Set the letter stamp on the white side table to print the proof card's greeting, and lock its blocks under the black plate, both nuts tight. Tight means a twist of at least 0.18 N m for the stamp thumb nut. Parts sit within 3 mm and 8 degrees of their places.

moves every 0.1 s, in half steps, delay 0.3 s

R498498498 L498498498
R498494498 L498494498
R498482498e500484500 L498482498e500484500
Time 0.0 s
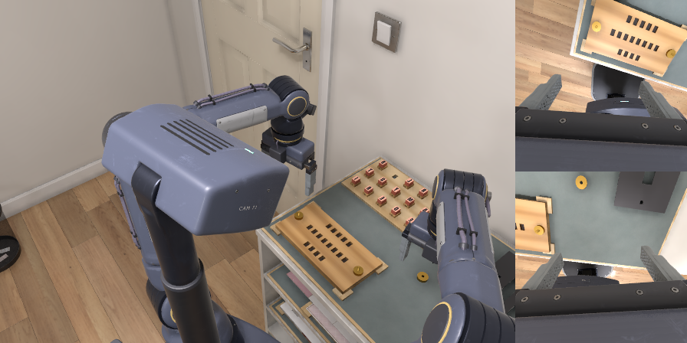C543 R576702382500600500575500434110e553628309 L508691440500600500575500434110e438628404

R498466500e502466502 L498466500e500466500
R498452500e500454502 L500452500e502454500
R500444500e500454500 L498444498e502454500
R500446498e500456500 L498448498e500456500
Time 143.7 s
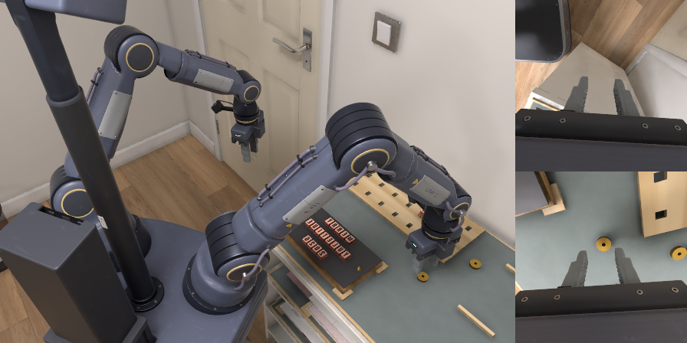C543 R585733407499600500587500549038e534618388 L483722499500600500544500590036e427618468

L496498499
hold
hold
R498510500
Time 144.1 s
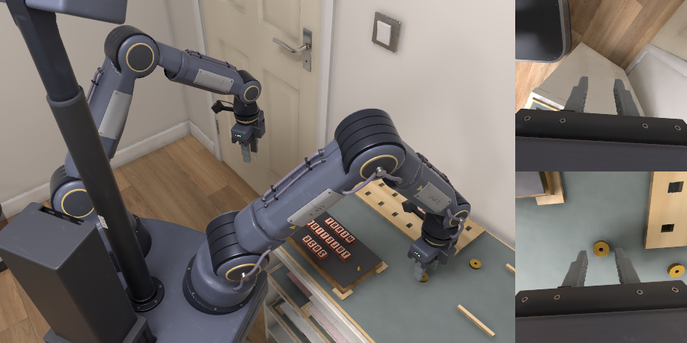C543 R586738407500600501581500559038e537621388 L483722499500600500544500590036e427618468

R498522500
R498528500
R498522500500500500462
R496512499
hold
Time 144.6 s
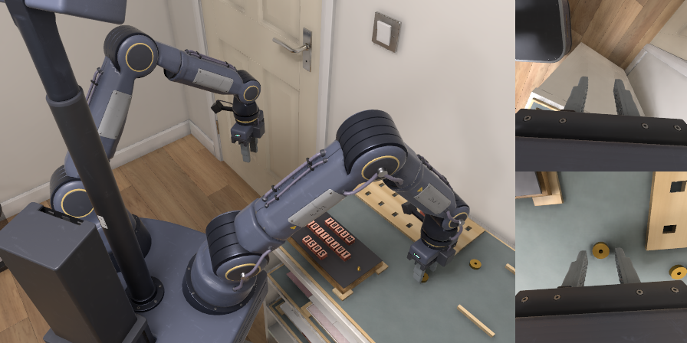C543 R586740407500600501581500559038e538622388 L483722500500600500544500590036e427618468

hold
hold
hold
R498492500
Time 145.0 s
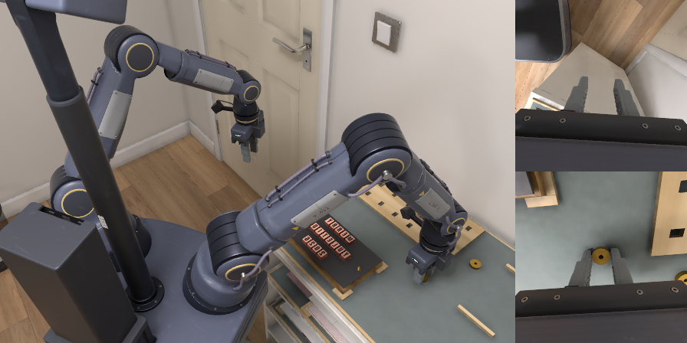C543 R586744407500600500581500558025e540624389 L483722499500600500544500590036e427618468

R498464500
R493436503
R470426518
R441438537
R419462552
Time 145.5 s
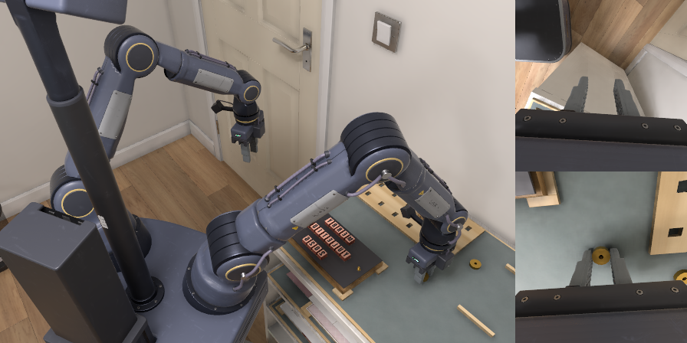C543 R586741407500600500581500558024e539622389 L483722500500600500544500590036e427618468

R407486562
R405498564
R402498565
R403498563
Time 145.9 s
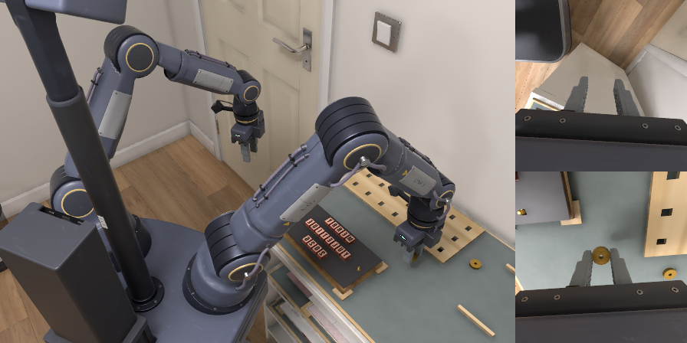C543 R576729414500600500581499558024e528614387 L483722500500600500544500590036e427618468

R400498565
R400498567
R400498567
R405498564
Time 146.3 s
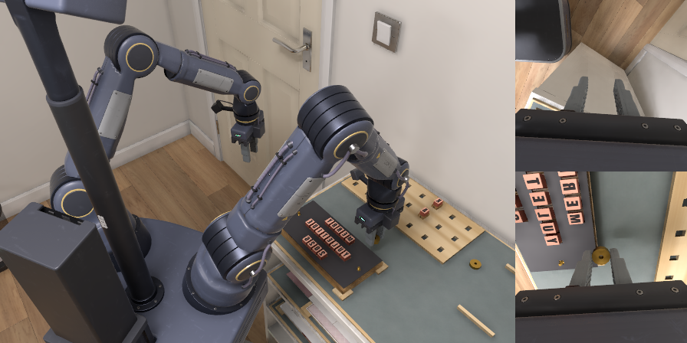C543 R556729427500600500581499558024e523610390 L483722499500600500544500590036e427618468

R403498563
R402498565
R407500562
R424510549
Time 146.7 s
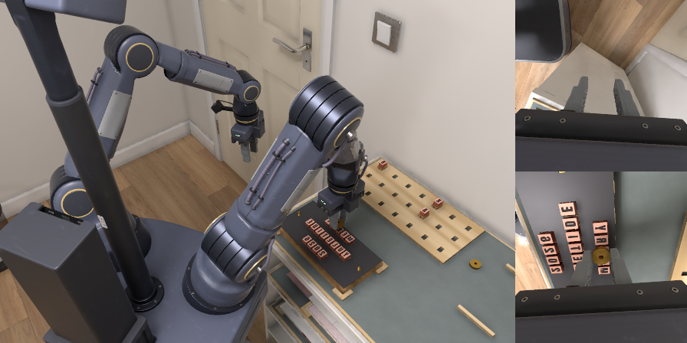C543 R536729441500600500581500559024e520609395 L483722500500600500544500590036e427618468

R446518534
R472514517
hold
hold
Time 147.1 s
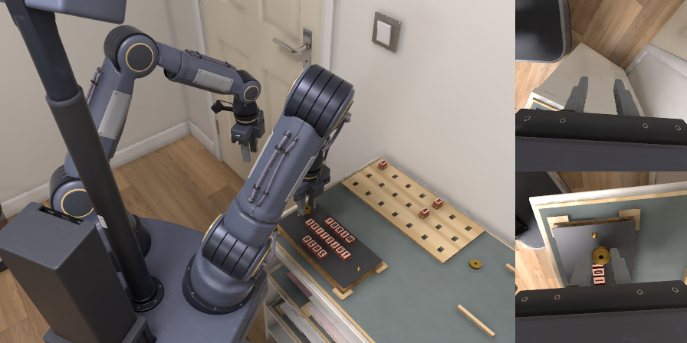C543 R518730453500600500581500559024e518609405 L483722500500600500544500590036e427618468

hold
R498506498
R498512498
R498514498
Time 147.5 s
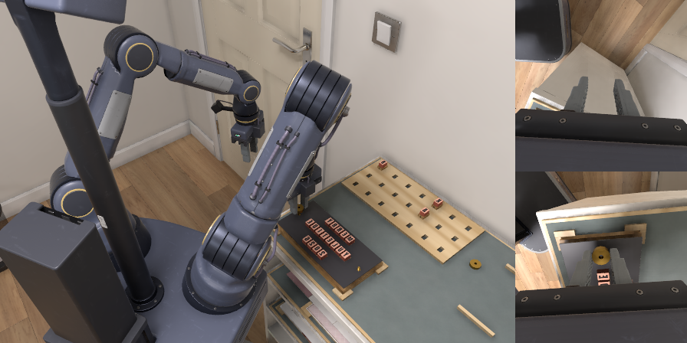C543 R515732455500600500581500559024e518610408 L483722499500600500544500590036e427618468

R498510500
R498508500
R498506500
hold
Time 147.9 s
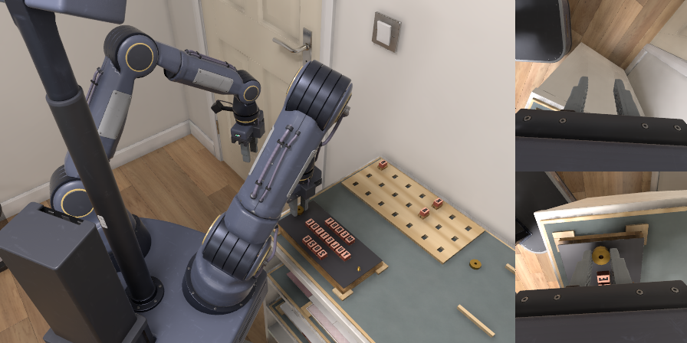C543 R515734455500600500581500558024e519611410 L483722500500600500544500590036e427618468

hold
R498500500500500500515
R498500500500500500511
hold
hold
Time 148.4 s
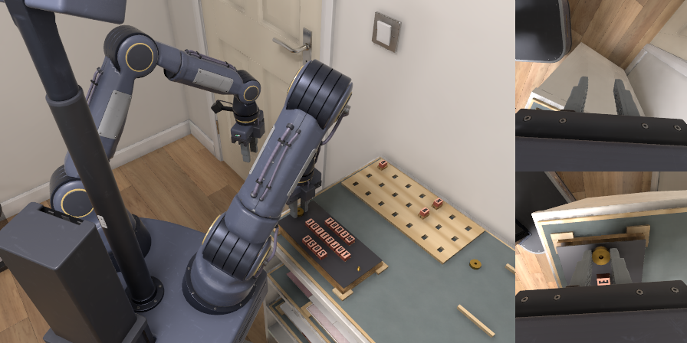C543 R515735455500600500581500559024e519612411 L483722499500600500544500590036e427618468

R498496498
R498480498
R503464496
R525458489
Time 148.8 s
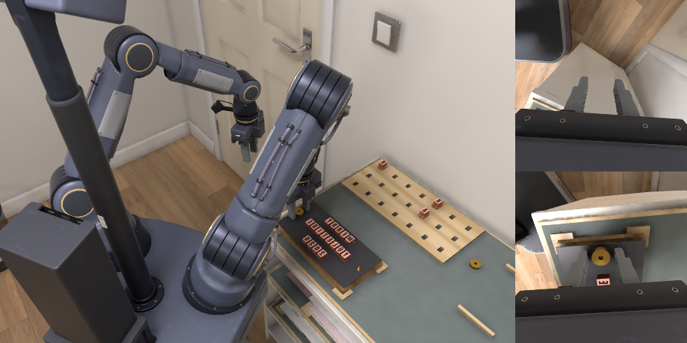C543 R515736456500600500581500559035e519612412 L483722500500600500544500590036e427618468

R552464478
R578480468500500500505
R594494463
R605500459
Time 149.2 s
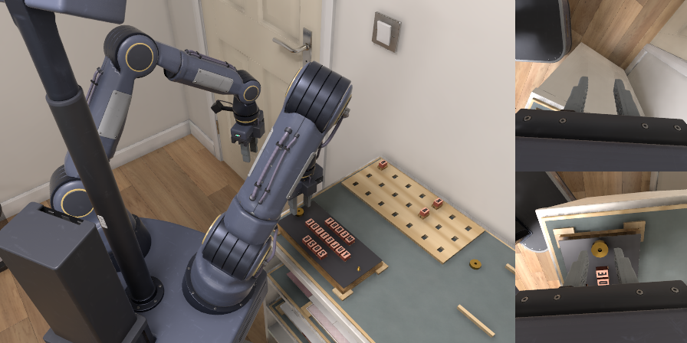C543 R517730455500600500581500559035e518610406 L483722500500600500544500590036e427618468

R605500459498500500497
R602500460
R603502458500500498500
R605502459
